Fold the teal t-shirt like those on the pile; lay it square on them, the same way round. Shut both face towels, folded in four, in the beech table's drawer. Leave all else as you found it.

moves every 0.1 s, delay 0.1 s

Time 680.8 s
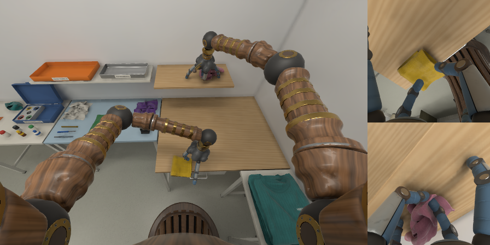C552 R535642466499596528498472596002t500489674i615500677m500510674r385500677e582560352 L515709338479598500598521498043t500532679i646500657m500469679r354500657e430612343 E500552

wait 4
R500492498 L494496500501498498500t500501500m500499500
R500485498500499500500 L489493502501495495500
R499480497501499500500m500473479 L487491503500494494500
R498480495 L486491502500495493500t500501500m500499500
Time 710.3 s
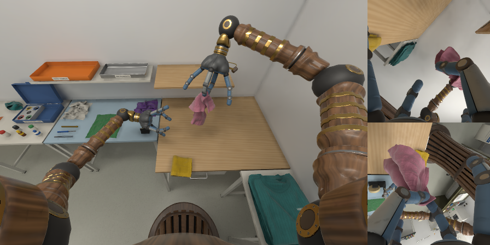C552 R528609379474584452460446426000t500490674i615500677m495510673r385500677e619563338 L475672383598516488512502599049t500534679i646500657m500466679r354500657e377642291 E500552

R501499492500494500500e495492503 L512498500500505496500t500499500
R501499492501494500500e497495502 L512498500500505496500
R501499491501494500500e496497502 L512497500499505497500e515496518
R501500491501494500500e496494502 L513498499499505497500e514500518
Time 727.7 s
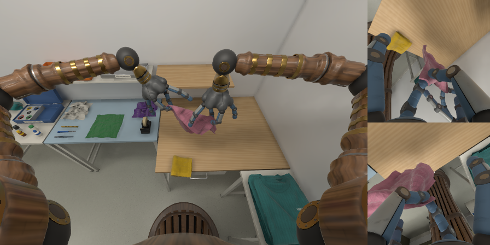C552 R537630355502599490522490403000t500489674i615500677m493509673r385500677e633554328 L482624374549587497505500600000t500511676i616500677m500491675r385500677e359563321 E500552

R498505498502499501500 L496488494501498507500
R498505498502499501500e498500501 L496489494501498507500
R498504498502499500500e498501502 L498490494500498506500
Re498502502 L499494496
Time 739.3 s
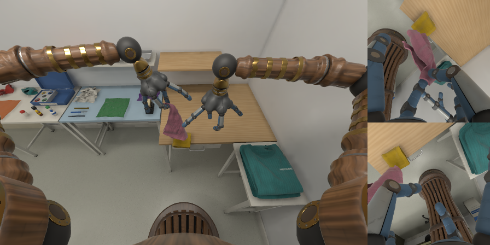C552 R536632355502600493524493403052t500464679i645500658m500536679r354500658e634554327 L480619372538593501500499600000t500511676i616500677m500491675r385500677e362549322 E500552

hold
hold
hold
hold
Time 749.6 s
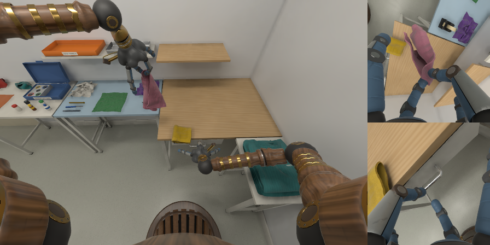C552 R528727365498571570502570429024t500479679i646500658m500522679r358500661e622631309 L449597408513593536407499536000t500511676i616500677m501491675r385500677e362527314 E500552

Rt500499500
hold
hold
hold
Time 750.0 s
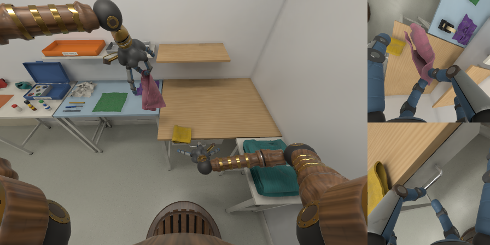C552 R527728365498571571502571429024t500478679i646500658m500522679r355500658e621632308 L449598409512593536406499535000t500511676i616500677m501491675r385500677e362527315 E500552

L501499499
L502499499
hold
hold
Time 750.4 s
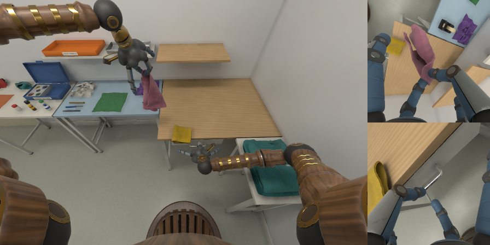C552 R527728365498571571502571429025t500478679i646500658m500522679r355500659e622632308 L449598409512593536406499535000t500511676i616500677m501491675r385500677e362527315 E500552

hold
R500500500
R500501503
R500501504
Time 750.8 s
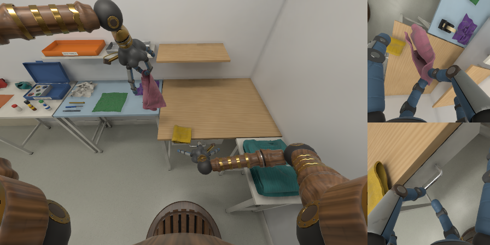C552 R527728365498571571502571429025t500478679i646500658m500522679r355500659e621632308 L450598409512593536406499535000t500511676i616500677m501491675r385500677e362527315 E500552

R501502504
R501502504
R500502504501500501500
R500502504
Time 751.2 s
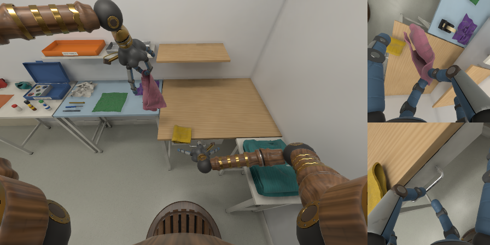C552 R527729367498571571502571429025t500478679i646500658m500522679r355500659e621632309 L450598409512593536406499535000t500511676i616500677m501491675r385500677e362527315 E500552

R501503504
R500503504
R500502504
R500502503
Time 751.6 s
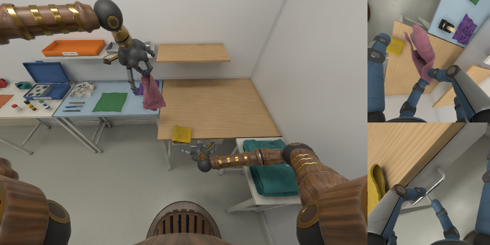C552 R527731369498570571502571430025t500478679i646500658m500522679r355500659e620632309 L450598409512593536406499535000t500511676i616500677m501491675r385500677e362527315 E500552

R501503503
R501503504
R500503504
R500503503
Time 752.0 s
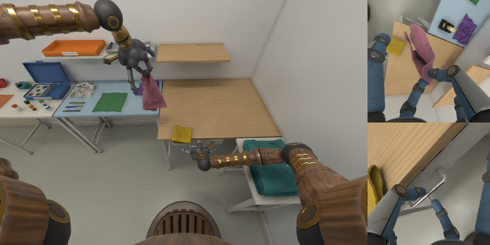C552 R527732371498570571502571430025t500478679i646500658m500522679r355500659e619632310 L450598409512593536406499535000t500511676i616500677m501491675r385500677e362527315 E500552

R500503503
R500503503
R500503503
R500503503
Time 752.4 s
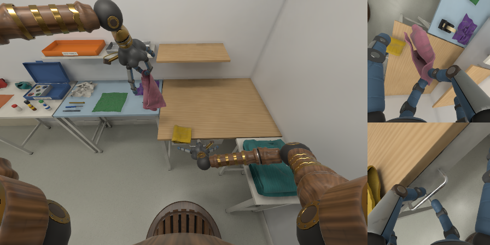C552 R527734373498570571502571430025t500478679i646500658m500522679r355500659e618633310 L450598409512593536406499535000t500511676i616500677m501491675r385500677e362527315 E500552

R500503503
R500504502
hold
R501500500
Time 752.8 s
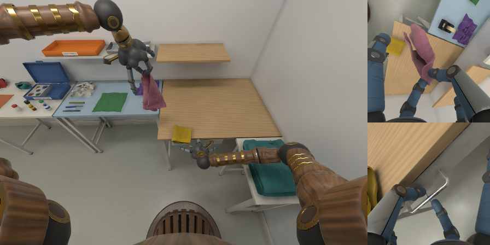C552 R527736375498570571502571430025t500478679i646500658m500522679r355500659e617633310 L450598409512593536406499535000t500511676i616500677m501491675r385500677e362527315 E500552

hold
hold
Rt500501500m500499500r499500499
Rt500505500m500494500
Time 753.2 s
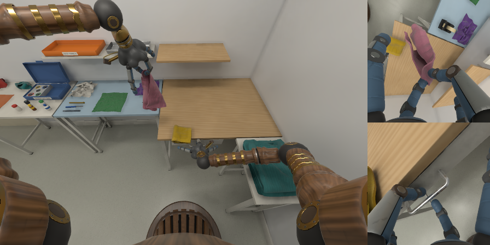C552 R527736375498570571502571430025t500478679i646500658m500522679r355500659e617633310 L450598409512593536406499535000t500511676i616500677m501491675r385500677e362527315 E500552

hold
Rt500505500m500494500
Rt500505500m500494499
Rt500505500m500494499
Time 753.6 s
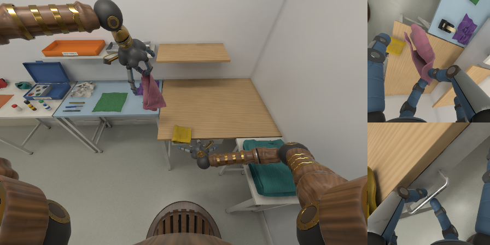C552 R527736375498570571502571430015t500483679i646500658m500517679r356500659e617633310 L450598409512593536406499535000t500511676i616500677m501491675r385500677e362527315 E500552

Rt500505500m500494500
Rt500505500m500495500
Rt500500499m500495500
Rt500504498m500495497
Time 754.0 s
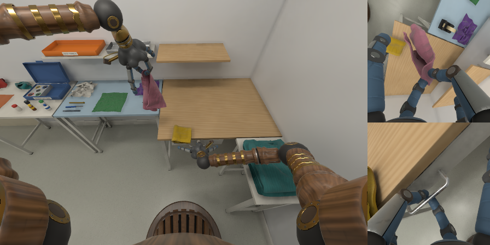C552 R527736375498570571502571430004t500487680i646500658m500511679r356500659e617633310 L450598409512593536406499535000t500511676i616500677m501491675r385500677e362527315 E500552

Rt500513492i496500504m500483489r501500501
Rt500522486i493500506m500472478r505500504
Rt500527480i493500506m500466471r508500507
Rt500525481i492500506r509500507
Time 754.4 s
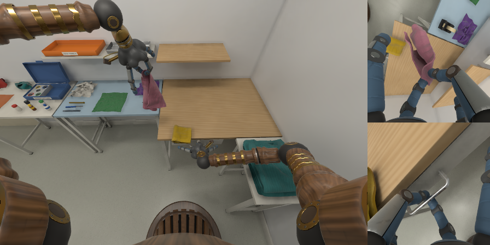C552 R527736375498570571502571430000t500490678i643500660m500505677r357500661e617633310 L450598409512593536406499535000t500511676i616500677m501491675r385500677e362527315 E500552

Rt500522484i492500506m500468473r508500506
Ri492500506r508500506
Ri492500505r507500505
Ri492500505
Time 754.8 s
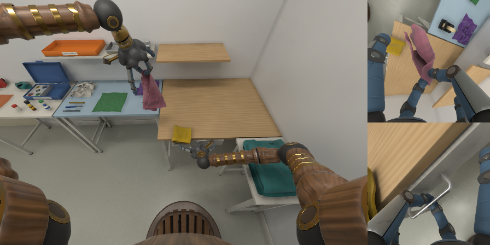C552 R527736375498570571502571430000t500497673i634500667m500505676r367500668e617633310 L450597408512593536406499535000t500511676i616500677m501491675r385500677e362527314 E500552

Ri493500504r501500501
Ri492500504
Ri493500504
Ri494500503
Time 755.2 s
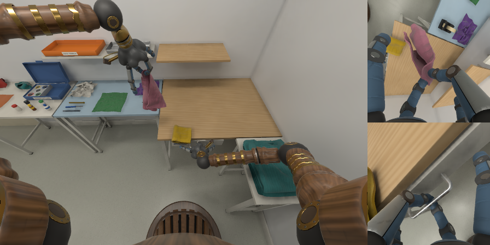C552 R527736375498570571502571430000t500497673i625500673m500505676r371500671e617633310 L450598408512593536406499535000t500511676i616500677m501491675r385500677e362527314 E500552

Rt500494503i523500484m500498499r483500486
Rt500504497i520500487m500484489r486500489
Rt500513491i510500494m500473479r491500493
Rt500518486i493500505m500468473r501500500
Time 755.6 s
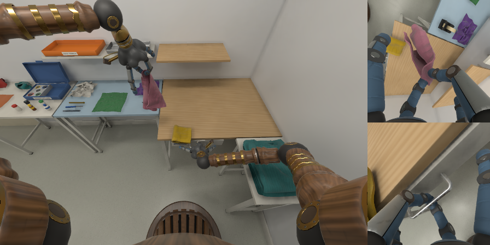C552 R527736375498570571502571430000t500495674i636500665m500504676r364500666e617633310 L450598408512593536406499535000t500511676i616500677m501491675r385500677e362527314 E500552

R500497496t500516488i492500506r504500503
R500497493t500517487i492500505m500466471r504500503
R500498492i492500505r501500501
R500498491i493500504
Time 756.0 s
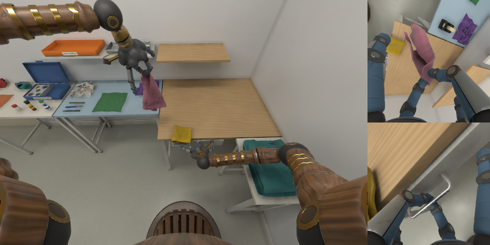C552 R527736374498570571502571430000t500497674i631500670m499504676r370500670e617633310 L450598408512593536406499535000t500511676i616500677m501491675r385500677e362527314 E500552

R500498491i493500504r501500500
R500498491i495500503
R500498491i495500502
R500498491r505500503
